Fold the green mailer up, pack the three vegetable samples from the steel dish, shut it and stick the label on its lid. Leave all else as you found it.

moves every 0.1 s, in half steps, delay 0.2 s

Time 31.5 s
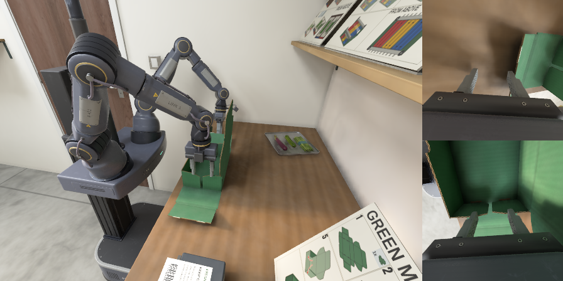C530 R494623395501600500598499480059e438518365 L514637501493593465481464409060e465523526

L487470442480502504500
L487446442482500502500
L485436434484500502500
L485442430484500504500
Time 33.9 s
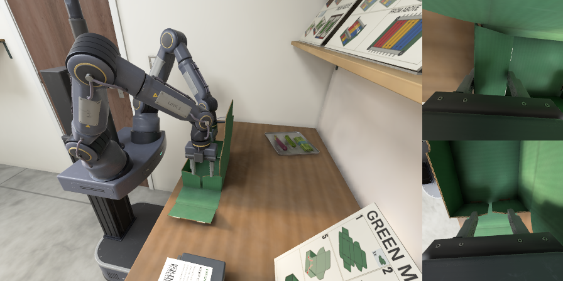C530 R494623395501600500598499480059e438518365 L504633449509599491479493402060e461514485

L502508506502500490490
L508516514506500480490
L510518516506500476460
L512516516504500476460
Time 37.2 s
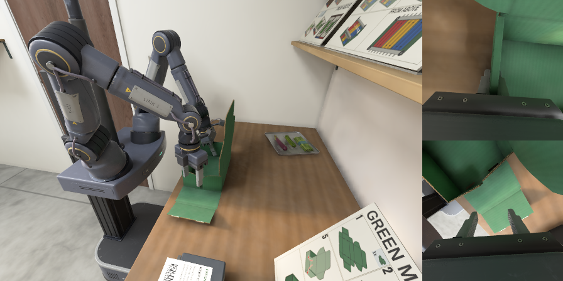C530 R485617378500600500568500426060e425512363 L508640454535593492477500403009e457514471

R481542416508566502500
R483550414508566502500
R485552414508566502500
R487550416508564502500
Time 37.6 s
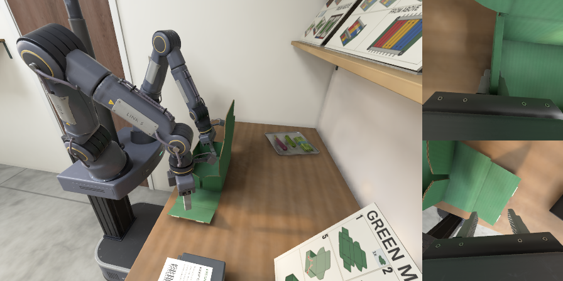C530 R482624360500600506524506403060e423513359 L508640454535593492477500403009e457514471

R485548420508560502500 L502506500
R489530450506538500500
R496510482
hold
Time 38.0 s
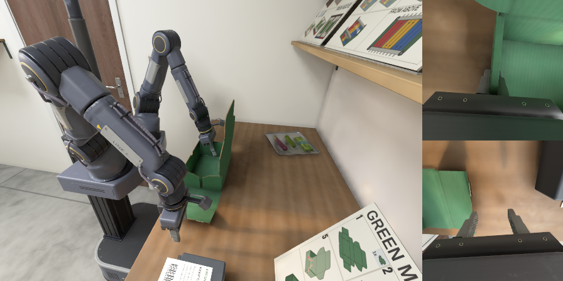C530 R479635343502599512480512403060e426518352 L508640454535593492477500403009e457514471

hold
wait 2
R498498504
hold
hold
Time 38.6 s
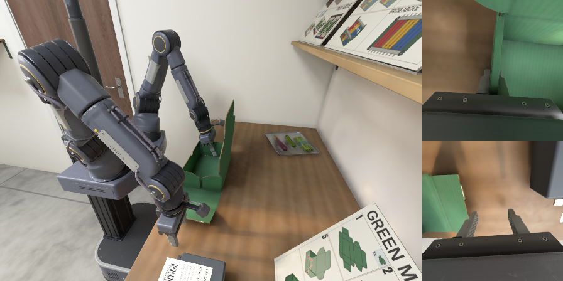C530 R479635342503599512478513403060e427519351 L508640454535593492477500403009e457514471

hold
R500518508
R502532514500502500500
R504528522
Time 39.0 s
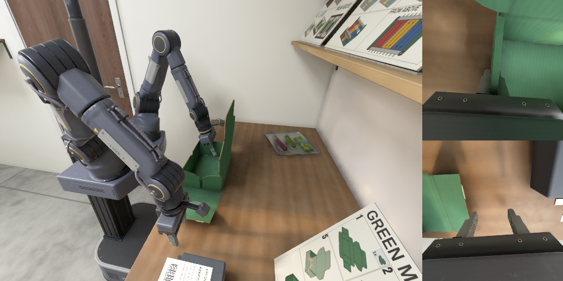C530 R479635342503599512478512403060e427519351 L508640454535593492477500403009e457514471

R504508526502500498500
R504492528518500496500
R506480530534500492500
R509480540544500489500
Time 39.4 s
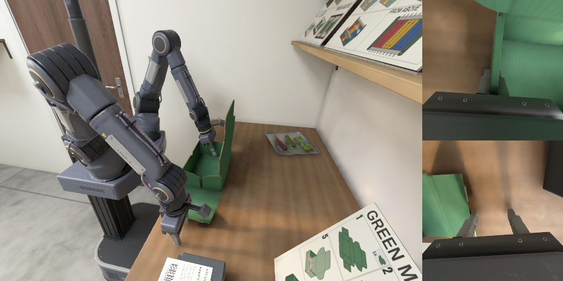C530 R480640346503599514477514404059e430521351 L508640454535593492477500403009e457514471

R511486550542500489500
R513494558534500492500
R513492558526500492500
R513470558520500494500
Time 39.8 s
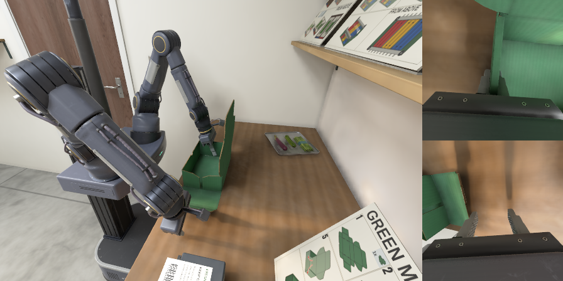C530 R482637354510591541479542412060e426524344 L508640454535593492477500403009e457514471

R513446560518500496500
R515436566518500496500
R517440568516500496500
R521454572512500496500
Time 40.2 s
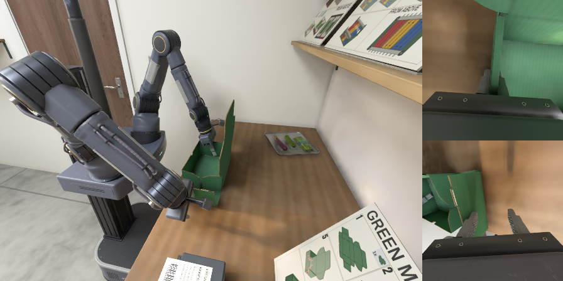C530 R484631364513584552480554418060e424524342 L508640454535593492477500403009e457514471

R523464578512500498500
R523476582508500498500
R523488582506500498500
R523504580
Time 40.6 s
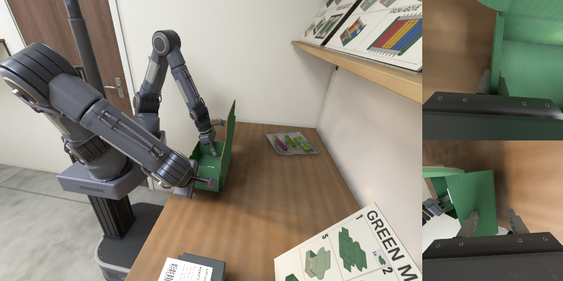C530 R489620380514578561482563425060e423521346 L508640454535593492478500402009e457514471

R521518576498500500500 L502506498
R517526562486500502500
R511528546476500506500
R504524526464500508500
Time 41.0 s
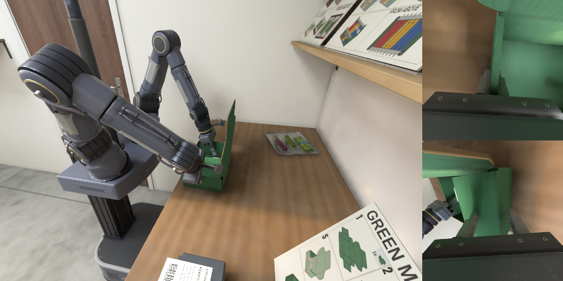C530 R493622397514577562482563425060e428522348 L508640454535593492478500402009e457514470

R500522512456500511500
R500522506452502509500
R500526504450502505500
R500532504448502499500
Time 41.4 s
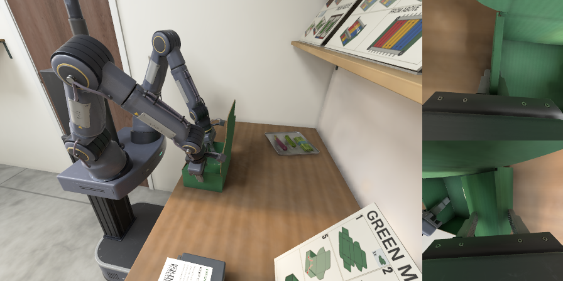C530 R494627401509591539479540411060e435518360 L508640454535593492478500402009e457514470

R498532502454502495500
R498520502470500494500
R498508500
R498502498498500500497
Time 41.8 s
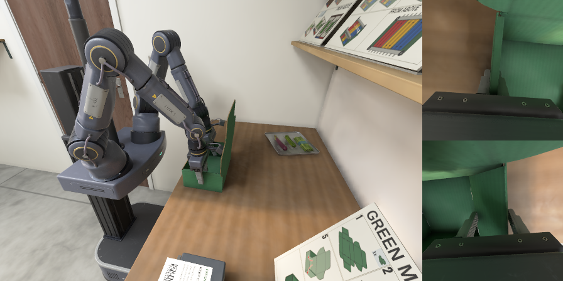C530 R495633402511599507478509403060e441514380 L508640454535593492478500402009e457514470

R498500498500500500490
hold
R498500502500500500490
R500500506500500500509
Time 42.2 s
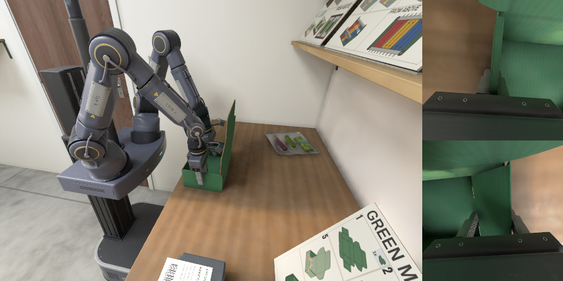C530 R495633402512599505478507403056e441514384 L508640454535593492478500402009e457514470

hold
hold
hold
hold
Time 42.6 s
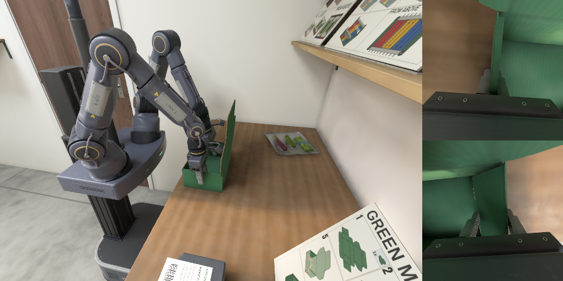C530 R495633402512599504477506403059e441514384 L508640454535593492478500402009e457514470

R500508492494500492490
R502516484488500484490
R504518480486502480460
R506516480486502478460
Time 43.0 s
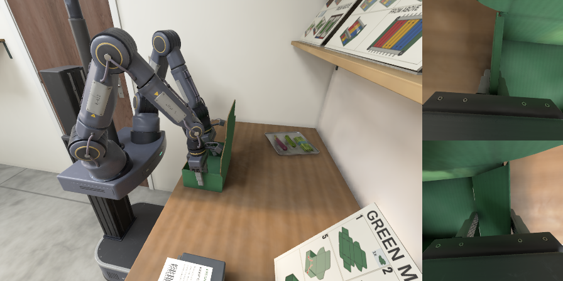C530 R495635401515599501478505403060e441514386 L508640454535593492478500402009e457514470

R504514480488500476460
R502510478492500474469
R502506486496500482500
hold
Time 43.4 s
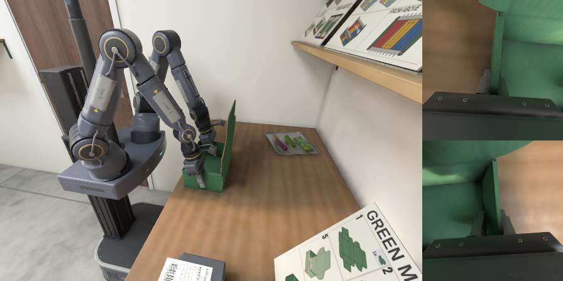C530 R496638397531595493478500403021e441513397 L509640454535593492478500402009e457514470

hold
hold
R502508500500500498497
R502514500
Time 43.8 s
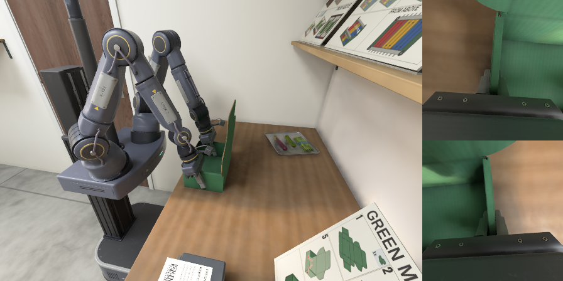C530 R496638395536593492478500402010e441513402 L509640454535593492478500402009e457514470

R502520500
R502526500
R500532498
R500536498
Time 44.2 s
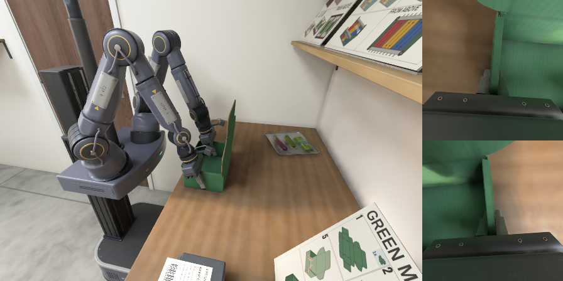C530 R496639395537593492478500402009e441514403 L509640454535593492478500402009e457514470

R500536498
hold
hold
R502522498500502498521 L502504500500502494521
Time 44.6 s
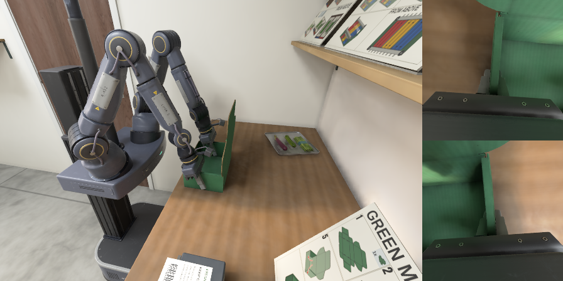C530 R496640395536593492478500402009e442514403 L509640454535593492478500402009e457514470

R504516500500500498500 L504502498
R506508500 L506502498498500494500
R508500500 L508500496
R508494500 L508496498
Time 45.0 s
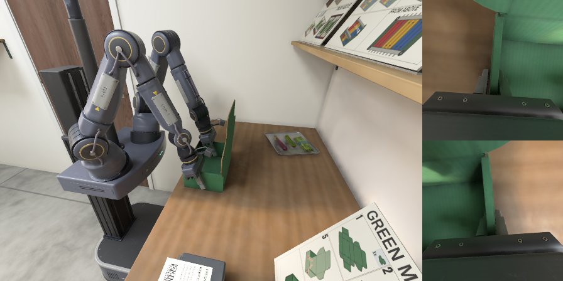C530 R496640395536593492478500402009e442514402 L509640454535593492478500402016e457514470

R502488500 L502488500500500498500
R484450504 L486454504
R468414506 L468416506
R460396505e393450445 L462400510
